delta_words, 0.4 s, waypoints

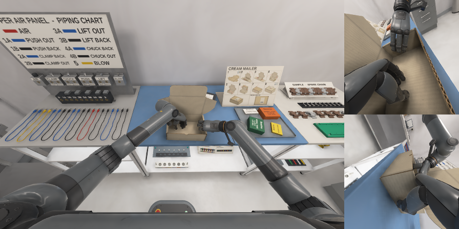R 208 629 438, -10 81 57, -99 -16 5, 6, tips 16 40 122, 25 61 124, 6 63 125, -14 65 121. L 50 636 450, -4 100 -5, -94 -6 -35, 25, tips 17 -25 124, 25 -68 124, 6 -66 124, -15 -69 121. Base. Head 0 49. Camera 1516, 0 75 66, 100 0 0

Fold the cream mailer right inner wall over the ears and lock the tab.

R right 32 down 5 away 17 cw 1 tipright 1 close 6t500505498i500496499m500494497r500498499 L right 28 down 12 away 18 tipnear 1 cw 1 open 10t500500500i500500500m500480505r500500500 B500500500 E500500
